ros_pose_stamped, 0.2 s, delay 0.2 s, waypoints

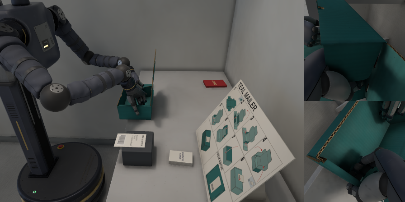R 549 -126 792, 28 -41 -87, 15 91 -38, 6, tips 15 39 123, 23 59 123, 4 61 125, -10 40 63, -21 39 57. L 562 88 776, 74 -8 -67, 10 99 0, 0, tips 19 -42 122, 22 -55 126, 5 -50 123, -10 -43 56, -22 -41 51. Base. Camera 663 -1010 1380, -4 86 -51, 100 4 -1
right_pose: {position: {x: 0.5494, y: -0.1256, z: 0.7918}, orientation: {x: 0.044, y: 0.966, z: -0.205, w: 0.153}}
right_gripper: {position: 0.0064}
right_thumb: {thumb_x: 0.0153, thumb_y: 0.0389, thumb_z: 0.1227}
right_index: {index_x: 0.0228, index_y: 0.0594, index_z: 0.1234}
right_middle: {middle_x: 0.0044, middle_y: 0.0612, middle_z: 0.1249}
right_ring: {ring_x: -0.0101, ring_y: 0.0404, ring_z: 0.0627}
right_little: {little_x: -0.0210, little_y: 0.0391, little_z: 0.0569}
left_pose: {position: {x: 0.5620, y: 0.0881, z: 0.7755}, orientation: {x: 0.047, y: 0.913, z: -0.022, w: 0.406}}
left_gripper: {position: 0.0000}
left_thumb: {thumb_x: 0.0191, thumb_y: -0.0421, thumb_z: 0.1221}
left_index: {index_x: 0.0224, index_y: -0.0547, index_z: 0.1260}
left_middle: {middle_x: 0.0048, middle_y: -0.0503, middle_z: 0.1233}
left_ring: {ring_x: -0.0099, ring_y: -0.0434, ring_z: 0.0557}
left_little: {little_x: -0.0217, little_y: -0.0415, little_z: 0.0507}
base: {forward: 0.0000, left: 0.0000, turn_left: 0.000}

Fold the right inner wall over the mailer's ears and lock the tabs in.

right_pose: {position: {x: 0.5493, y: -0.1236, z: 0.7918}, orientation: {x: 0.045, y: 0.965, z: -0.211, w: 0.152}}
right_gripper: {position: 0.0000}
right_thumb: {thumb_x: 0.0199, thumb_y: 0.0708, thumb_z: 0.1061}
right_index: {index_x: 0.0217, index_y: 0.0480, index_z: 0.1185}
right_middle: {middle_x: 0.0055, middle_y: 0.0403, middle_z: 0.1144}
right_ring: {ring_x: -0.0100, ring_y: 0.0414, ring_z: 0.0578}
right_little: {little_x: -0.0210, little_y: 0.0399, little_z: 0.0529}
left_pose: {position: {x: 0.5626, y: 0.0874, z: 0.7730}, orientation: {x: 0.047, y: 0.912, z: -0.023, w: 0.407}}
left_gripper: {position: 0.0001}
left_thumb: {thumb_x: 0.0192, thumb_y: -0.0726, thumb_z: 0.1047}
left_index: {index_x: 0.0191, index_y: -0.0332, index_z: 0.1160}
left_middle: {middle_x: 0.0050, middle_y: -0.0375, middle_z: 0.1151}
left_ring: {ring_x: -0.0103, ring_y: -0.0429, ring_z: 0.0558}
left_little: {little_x: -0.0209, little_y: -0.0403, little_z: 0.0518}
base: {forward: 0.0001, left: 0.0000, turn_left: 0.001}
